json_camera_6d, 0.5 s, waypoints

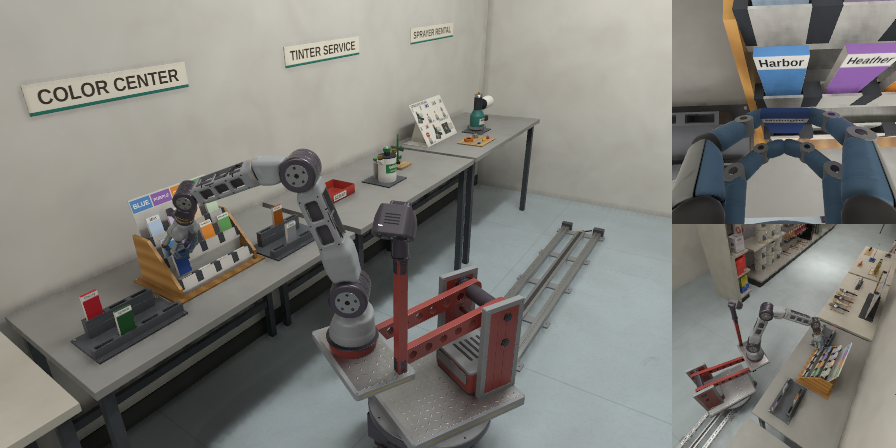R -532 95 1677, -29 72 63, 63 -35 69, 43, tips 18 -28 146, 18 31 146, -18 5 140, -18 -5 139. Base. Camera 903, -6 -91 -41
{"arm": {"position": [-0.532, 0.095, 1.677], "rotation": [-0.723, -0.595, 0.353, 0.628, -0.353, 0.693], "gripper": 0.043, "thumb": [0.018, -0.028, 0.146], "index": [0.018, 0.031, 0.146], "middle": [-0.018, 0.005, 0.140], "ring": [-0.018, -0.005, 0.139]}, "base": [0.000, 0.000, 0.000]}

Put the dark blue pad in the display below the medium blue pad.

{"arm": {"position": [-0.531, 0.102, 1.677], "rotation": [-0.736, -0.585, 0.341, 0.608, -0.351, 0.712], "gripper": 0.028, "thumb": [0.019, 0.007, 0.130], "index": [0.019, -0.019, 0.121], "middle": [-0.018, -0.016, 0.127], "ring": [-0.018, 0.015, 0.126]}, "base": [0.000, 0.000, 0.000]}
